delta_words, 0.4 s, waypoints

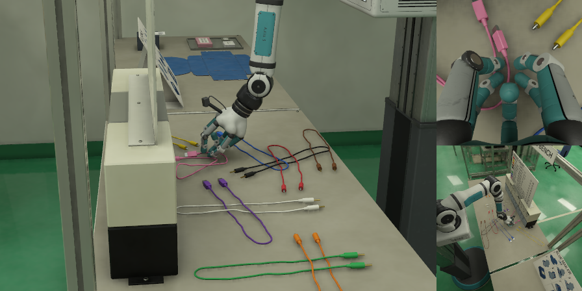R -19 700 1831, -56 83 5, 72 45 53, 25, tips 0 -24 146, 23 -8 147, 10 12 146, 13 -17 93, -15 -6 146. Base. Camera 716, 0 35 94, 100 0 0

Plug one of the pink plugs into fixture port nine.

R left 1 down 2 tipaway 0 close 9t500501500i500500500m488489491r500500500l513507492 B500500500
